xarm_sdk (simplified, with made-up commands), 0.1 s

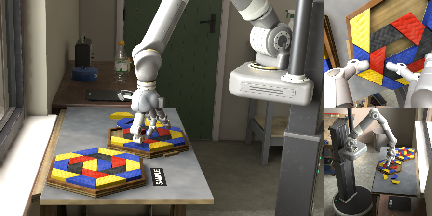R 389 329 888, 0 -5 -100, -2 -100 5, 42, tips 0 -34 158, 30 123 158, 0 31 160, -30 121 160. Base. Camera -270 1809 1465, 36 -89 -28, -92 -39 5
arm.set_servo_cartesian([389.1, 328.6, 887.5, 177.0, -0.1, -1.3])
arm.set_gripper_position(233)
arm.move_thumb(0.0, -33.9, 157.7)
arm.move_index(30.3, 122.8, 158.4)
arm.move_middle(0.0, 31.2, 160.4)
arm.move_ring(-30.3, 121.3, 160.1)
base.move(0.0, 0.0, 0.0)

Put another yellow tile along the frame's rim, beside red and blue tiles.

arm.set_servo_cartesian([395.2, 322.0, 898.4, 177.0, -0.1, -0.8])
arm.move_thumb(0.0, -34.0, 157.8)
arm.move_index(30.3, 123.9, 157.2)
arm.move_middle(0.0, 30.8, 160.3)
arm.move_ring(-30.3, 125.3, 156.1)
